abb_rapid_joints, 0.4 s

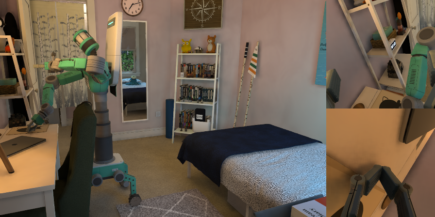R joints 78 -3 60 78 17 40 4, 556 154 314, 62 49 -61, 47 39 79, 0. L joints 146 74 46 139 -11 -3 113, 410 172 779, 47 -88 -7, -88 -47 -7, 116. Torso joints 324. Base. Camera 304 2173 867, -36 -91 -21, -93 37 0
T_ROB_R: MoveAbsJ [78.0,-3.5,60.1,78.0,16.6,40.3,4.0], vmax, fine, tool0;
T_ROB_R: g_MoveTo 0.0;
T_ROB_L: MoveAbsJ [146.5,73.9,45.9,139.4,-10.6,-2.5,113.4], vmax, fine, tool0;
T_ROB_L: g_MoveTo 116.0;
Set_torso [323.7];
Set_base [0.0,0.0,0.0];

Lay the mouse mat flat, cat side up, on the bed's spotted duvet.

T_ROB_R: MoveAbsJ [77.1,-1.9,59.7,78.6,14.5,39.8,4.9], vmax, fine, tool0;
Set_base [0.0,-0.1,0.0];
